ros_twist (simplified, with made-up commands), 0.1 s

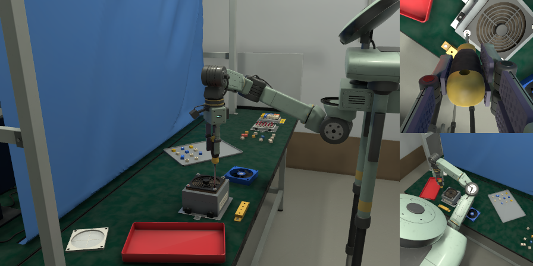R 617 325 266, 0 0 -100, 62 -79 0, 30. Base. Camera 257 1463 712, 32 -89 -31, -94 -33 -2

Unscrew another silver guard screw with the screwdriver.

twist: {linear: {x: 0.000, y: -0.010, z: 0.000}, angular: {x: -0.02, y: 0.01, z: 2.17}}
gripper: {position: 0.021}
cmd_vel: {linear: {x: 0.000, y: 0.000}, angular: {z: 0.00}}
